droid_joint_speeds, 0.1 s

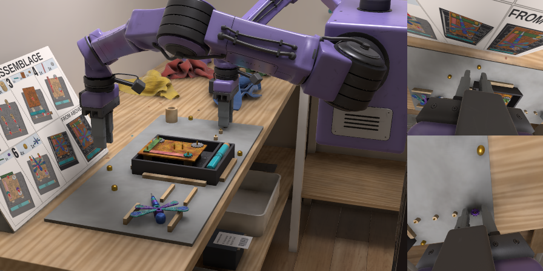R joints 128 51 32 120 -64 -66 72, 425 -250 30, 0 0 -100, 1 -100 0, 31. L joints 110 17 52 68 -34 -83 63, 608 131 88, -1 -1 -100, 2 -100 1, 24. Torso joints 684. Base. Camera 11 1278 597, 28 -89 -36, -95 -30 1

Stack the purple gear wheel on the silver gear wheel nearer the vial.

[-0.01, 0.00, 0.00, -0.01, 0.00, 0.00, 0.00, 0.83, 0.00, 0.00, 0.00, 0.00, 0.00, 0.00, 0.00, 0.74, 0.000, 0.000, 0.000, 0.00]
